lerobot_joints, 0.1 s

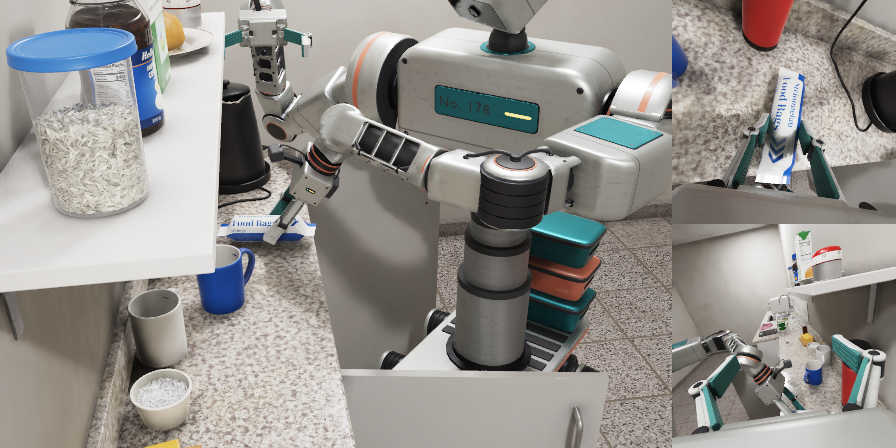R joints -15 57 81 141 -77 76 -24, 341 -356 359, 73 68 -7, 68 -73 2, 144. L joints 94 -11 -88 92 -128 71 36, 412 -293 45, 16 -57 -81, -81 -55 22, 49. Torso joints 262. Camera 1307 580 711, -69 -55 -47, -61 79 -3
{"right_j1.pos": -14.5, "right_j2.pos": 57.1, "right_j3.pos": 81.0, "right_j4.pos": 141.3, "right_j5.pos": -77.4, "right_j6.pos": 75.8, "right_j7.pos": -24.1, "right_grip.pos": 100, "left_j1.pos": 93.9, "left_j2.pos": -10.8, "left_j3.pos": -88.2, "left_j4.pos": 91.8, "left_j5.pos": -127.7, "left_j6.pos": 71.1, "left_j7.pos": 36.0, "left_grip.pos": 34, "t1.pos": 261.7}

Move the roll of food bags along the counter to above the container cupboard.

{"right_j1.pos": -14.5, "right_j2.pos": 57.1, "right_j3.pos": 80.9, "right_j4.pos": 141.3, "right_j5.pos": -77.4, "right_j6.pos": 75.8, "right_j7.pos": -24.1, "right_grip.pos": 100, "left_j1.pos": 93.0, "left_j2.pos": -10.8, "left_j3.pos": -89.0, "left_j4.pos": 91.9, "left_j5.pos": -128.6, "left_j6.pos": 70.4, "left_j7.pos": 36.6, "left_grip.pos": 28, "t1.pos": 261.8}
